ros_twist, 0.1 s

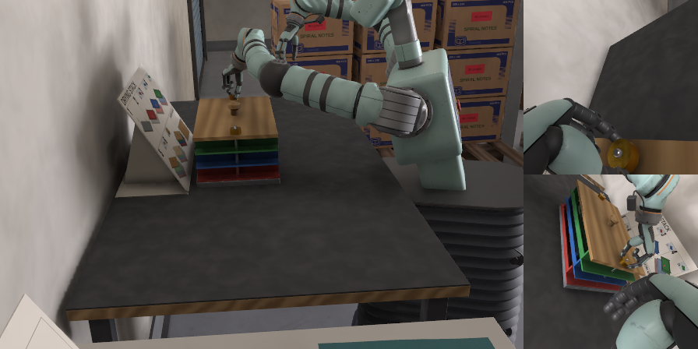R 516 -367 1048, 1 0 -100, 43 90 1, 45, tips 13 11 105, 17 68 105, 3 68 105. L 637 -126 979, 0 0 -100, -90 43 0, 11, tips 7 -24 104, 18 -57 106, 6 -37 59. Base. Camera 47 1515 1444, 27 -88 -39, -96 -28 -3

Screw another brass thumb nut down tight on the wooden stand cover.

right_twist: {linear: {x: 0.000, y: 0.000, z: 0.000}, angular: {x: 0.00, y: 0.00, z: 0.00}}
right_gripper: {position: 0.045}
right_thumb: {thumb_x: 0.000, thumb_y: 0.000, thumb_z: 0.000}
right_index: {index_x: 0.000, index_y: 0.000, index_z: 0.000}
right_middle: {middle_x: 0.000, middle_y: 0.000, middle_z: 0.000}
left_twist: {linear: {x: 0.000, y: 0.000, z: 0.000}, angular: {x: 0.00, y: 0.00, z: 0.00}}
left_gripper: {position: 0.000}
left_thumb: {thumb_x: 0.000, thumb_y: 0.000, thumb_z: 0.000}
left_index: {index_x: 0.011, index_y: 0.014, index_z: 0.002}
left_middle: {middle_x: 0.000, middle_y: 0.000, middle_z: 0.000}
cmd_vel: {linear: {x: 0.000, y: 0.000}, angular: {z: 0.00}}
